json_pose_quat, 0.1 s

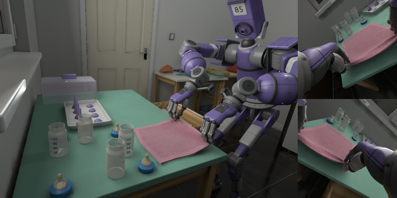R 622 85 824, 7 0 -100, 100 1 7, 0, tips 16 46 121, 21 60 125, 4 57 124, -13 54 121. L 623 280 824, 7 -1 -100, -100 0 -7, 0, tips 16 -43 122, 20 -59 125, 3 -58 125, -12 -53 122. Base. Camera 1110 678 1142, -46 -83 -30, -88 47 7
{"right": {"position": [0.622, 0.085, 0.824], "rotation": [0.024, 0.705, 0.709, 0.023], "gripper": 0.000, "thumb": [0.016, 0.046, 0.121], "index": [0.021, 0.060, 0.125], "middle": [0.004, 0.057, 0.124], "ring": [-0.013, 0.054, 0.121]}, "left": {"position": [0.623, 0.280, 0.824], "rotation": [0.021, -0.708, 0.705, -0.025], "gripper": 0.000, "thumb": [0.016, -0.043, 0.122], "index": [0.020, -0.059, 0.125], "middle": [0.003, -0.058, 0.125], "ring": [-0.012, -0.053, 0.122]}, "base": [0.000, 0.000, 0.000]}

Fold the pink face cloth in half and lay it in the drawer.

{"right": {"position": [0.622, 0.085, 0.841], "rotation": [0.018, 0.705, 0.709, 0.017], "thumb": [0.018, 0.065, 0.111], "index": [0.020, 0.042, 0.118], "middle": [0.005, 0.051, 0.121]}, "left": {"position": [0.621, 0.280, 0.841], "rotation": [0.019, -0.708, 0.705, -0.017], "thumb": [0.018, -0.065, 0.111], "index": [0.020, -0.042, 0.118], "middle": [0.004, -0.051, 0.122]}}
